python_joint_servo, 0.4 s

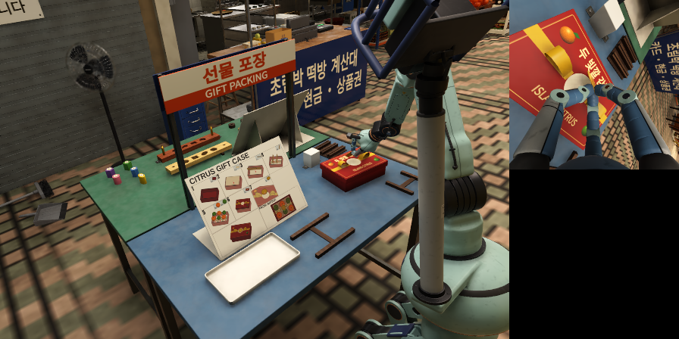R joints 32 15 128 121 22 -77, 457 -224 123, 66 -11 -74, 24 -91 34, 0, tips 0 -8 146, 6 4 146, -7 1 147. Torso joints 221. Base. Camera -350 893 877, 69 -50 -52, -63 -77 -9
arm.servo_j([0.563, 0.256, 2.236, 2.114, 0.391, -1.350])
arm.gripper.move(0.000)
arm.move_thumb(0.000, -0.008, 0.146)
arm.move_index(0.006, 0.004, 0.146)
arm.move_middle(-0.007, 0.001, 0.147)
torso.move(0.221)
base.move(0.000, 0.000, 0.000)

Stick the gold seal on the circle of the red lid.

arm.servo_j([0.553, 0.287, 2.213, 1.995, 0.344, -1.231])
arm.move_thumb(0.000, 0.002, 0.141)
arm.move_index(-0.006, -0.003, 0.138)
arm.move_middle(0.008, -0.005, 0.137)
